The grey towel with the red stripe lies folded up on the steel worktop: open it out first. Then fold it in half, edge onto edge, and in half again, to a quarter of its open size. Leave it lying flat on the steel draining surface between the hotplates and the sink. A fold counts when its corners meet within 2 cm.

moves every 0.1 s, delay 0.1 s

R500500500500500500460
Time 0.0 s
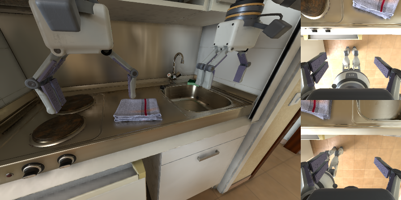C527 R551526321500600500594500533120e596500281 L475526294500600500594500533120e430487247

R489503505501495502460
R471509514502488504460
R457514521503483506500
R452515523504481507460
R452514522505480508461
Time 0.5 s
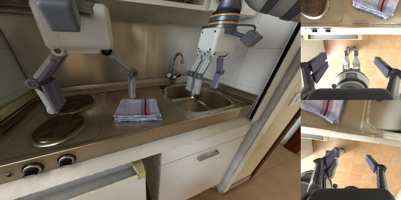C527 R540530326495600502588504548071e591499284 L475526294500600500594500533120e430487247

R453514522505480508500
R452515522505481509500
R452514521504481509500e476509519
R451513520504481508500e473511519
R451513519504481507500
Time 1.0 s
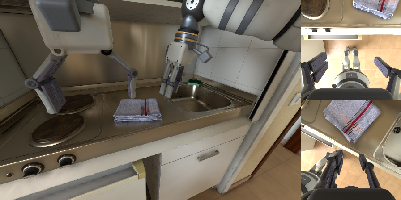C527 R516537337481598504566510574046e578500293 L475526294500600500594500533120e430487247

R450514518505481507500
R450513518505481507500
R450513517504481506500
R450513517504481506500
R449513516504481507500
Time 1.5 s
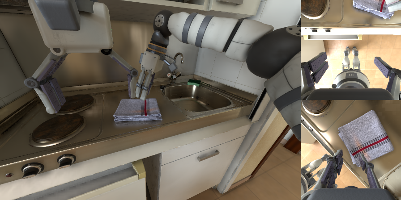C527 R492543345471596501538511592046e560505301 L475526293500600500594500533120e430487246

R450513517505481507500
R462510513504486505500
R479505507502493503500
hold
R500499501501500501500
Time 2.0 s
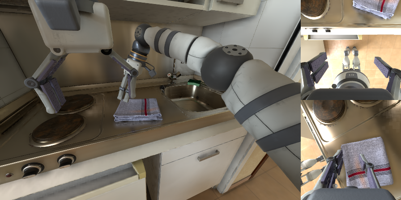C527 R475548351464593497515509598046e539512303 L475526293500600500594500533120e430487246

hold
R498504500
R493518500
R488533500
R486539500501500500500e501517508
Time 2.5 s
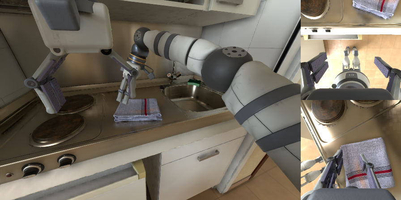C527 R473552351463593498515508598046e539513304 L475526294500600500594500533120e430487247

R487534500e501517506
R492525500
R495517500
R498511500
hold
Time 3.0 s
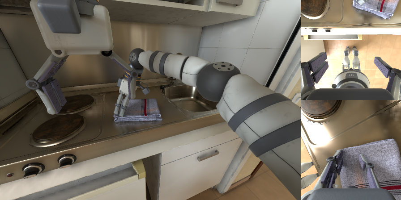C527 R468566351463593499515507599046e539520307 L475526294500600500594500533120e430487247

hold
hold
R500502499500499500500
R501501492500494499500
R502502485500489499500
R503502481500485499500
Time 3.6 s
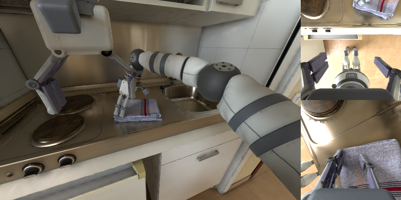C527 R468566349464593497511508599046e539520307 L475526294500600500594500533120e430487247

R504501480500485499500
R504501480500485499500
R503501482500486499500
R502501488
hold
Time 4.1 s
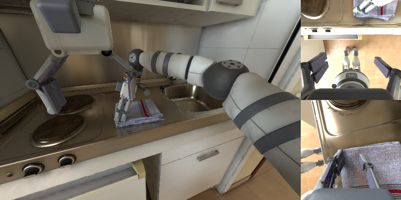C527 R470566340467594489487507599045e543519307 L475526294500600500594500533120e430487247

R501501499500499500500
hold
R500501500500500500489
R500502500
R500502500500500500490
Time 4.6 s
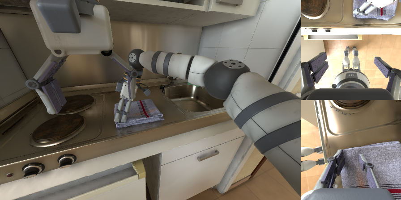C527 R470566340467594488486507599045e544519307 L475526294500600500594500533120e430487247

R500502500499499499500
hold
R500502501498500500490
R500502501497500500490
R500502501497500500490
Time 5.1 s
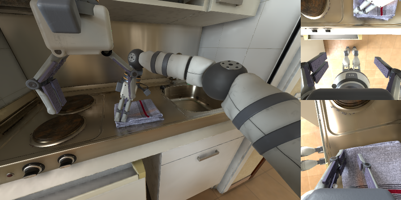C527 R470566340467593486486510598036e542520307 L475526294500600500594500533120e430487247

R500502501497500499490
hold
R500502500499500500490
R500501500500500500490
R500499500500500500490
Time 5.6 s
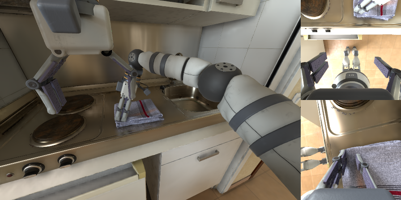C527 R470566340468593482486514598027e540521307 L475526294500600500594500533120e430487247

R500498500501500500490
R500499500501500500492
R500500500500500500491
R500500501500500500484
hold
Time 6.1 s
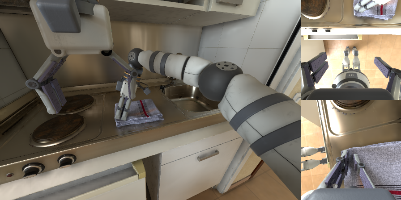C527 R470565340468593483486513598006e540520307 L475526294500600500594500533120e430487247

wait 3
R500500500
hold
R500494500
R501486501
R502475501
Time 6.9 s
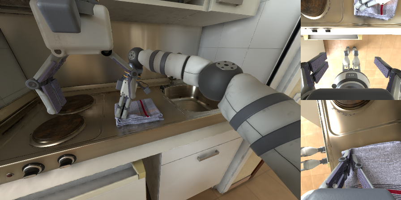C527 R470564340468593483486513598003e540520307 L475526294500600500594500533120e430487247

R502467501
R502471500
R501484500
hold
hold
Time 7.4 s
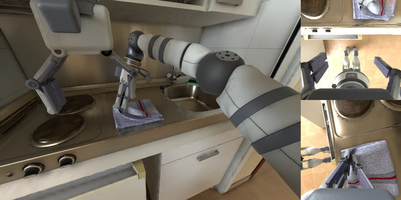C527 R471553340468593483486513598003e536515304 L475526294500600500594500533120e430487247

hold
hold
hold
R497488516513505502500
R495476531526510503500e517482497
R494468540534512504500e521476492
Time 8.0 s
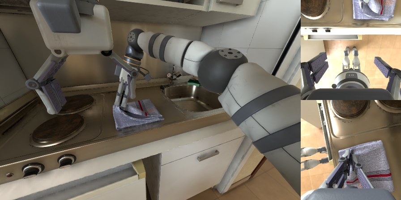C527 R471550344467594493490503599003e537514304 L475526294500600500594500533120e430487246

R493472542535513505500e518479493
R493480544534512506500
R493491544531512506500
R493504544523509507500
R492515543516507508500
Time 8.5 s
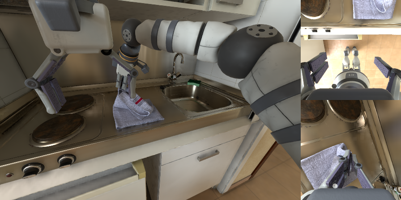C527 R467540365464580549511452587003e544505301 L475526294500600500594500533120e430487247

R493525541511505508500
R493529538509504507500e493525511 Le500500500
R494531537508504507500
R494533536508504507500
R494530533508504506500
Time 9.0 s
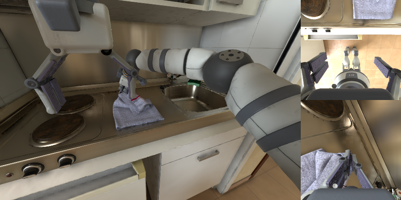C527 R464553384460566563524441577003e541514305 L475526294500600500594500533120e430487246

R495525528507503505530
R497514517
R499505508502501502500
R500498502
R500496500
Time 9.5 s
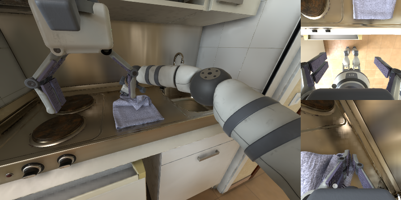C527 R463561393459559569530437572014e535523307 L475526294500600500594500533120e430487246

R502485496499501501500 L502502504501502500500
R506472492497503502500 L505504508502504500460
R513459488495504503500 L509506513503506501460
R522456487494505502500e521475494 L512508517504507501460
R536463489494506500500e529477496 L513508520505508501500
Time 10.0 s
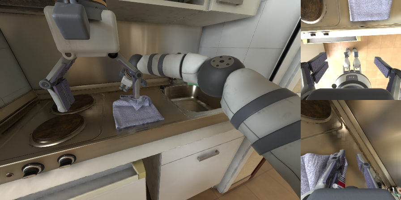C527 R466549390460561569535441573033e538517305 L477527297499600503596500527120e432488248

R548474493493508497500 L513507520505510501500
R555486495493508496500 L512507520506511501460
R558487497493508495500 L513507520506511501460
R560490497493508495500 L514508521506510501463
R559491497493508495500 L515510524506510501500
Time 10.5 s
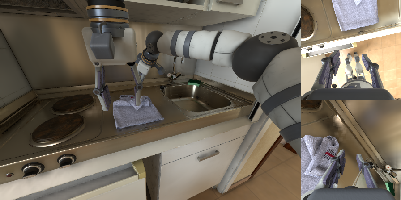C527 R490538386471569567542446574033e554507303 L483531307499599511599500510052e438490253

R559494496493508495500e530494493 L519514530508514501500
R557496494493507495500e529498494 L522518535510518502500
R554500494492507495500e526501494 L526521540511520502500
R551504493492506495500 L528525543512522502500
R548504493492506496500 L529525545513522502500
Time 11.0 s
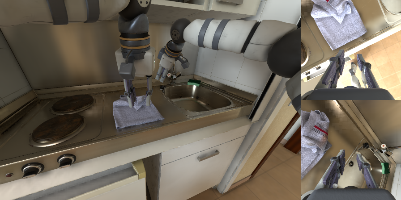C527 R517535384484578561547451574033e569504299 L494539323501597525599503484036e447497259

R545505492493506496500 L527525542512521502500
R530504495495504497500 L518516528508514501500
L508506512
L501500503502501500500
hold
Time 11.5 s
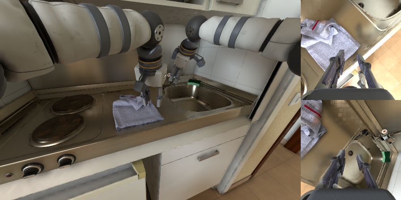C527 R532537381491583556549455575033e577504296 L502548337506593536592509461036e457506265

hold
hold
R500500500 L502518509505499499500e492507505
L505535518509499498500e489513508
L507545521511499498500e491515509
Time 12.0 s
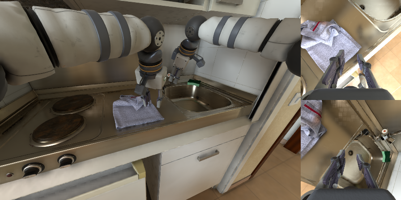C527 R532537382491583556549455575033e576504297 L503552340506592540592511463036e456506266

L505541519510499499500e495515508
L504532512
L502522507503500499500
L501512503
hold
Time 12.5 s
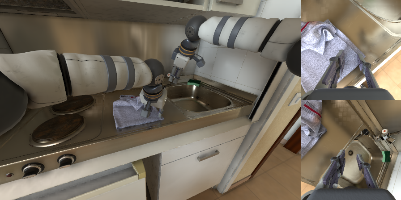C527 R532537382491583556549455575033e576504297 L505567346507586550593513465036e454513269

L500502500500500500497
hold
hold
L500502500499500501496
L500502500499500501509
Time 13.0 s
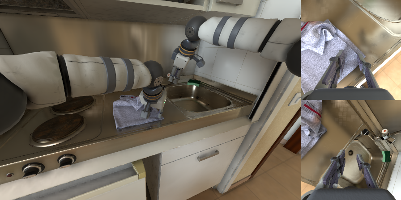C527 R532537382491583555549455575033e576504297 L505568346507586550593513465036e454513269

hold
L500502500500500500500
hold
hold
L501501500500500501494
L501501500500500501490
